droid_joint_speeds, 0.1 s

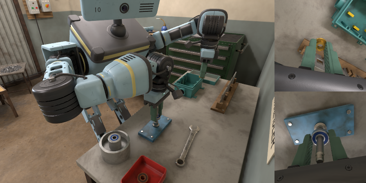R joints 127 26 -86 110 97 -94 -107, 444 -66 926, 0 1 -100, 21 -98 -1, 31. L joints 151 48 -100 111 113 -94 92, 458 222 1018, -1 0 -100, -51 86 0, 16. Torso joints 344. Base. Camera 769 -451 1323, -65 57 -50, 67 74 -1

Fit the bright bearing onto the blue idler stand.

[-0.07, -0.02, -0.06, -0.04, -0.03, 0.02, 0.62, 0.99, 0.00, 0.00, 0.00, 0.00, 0.00, 0.00, 0.00, 0.93, -0.001, 0.000, 0.000, 0.00]
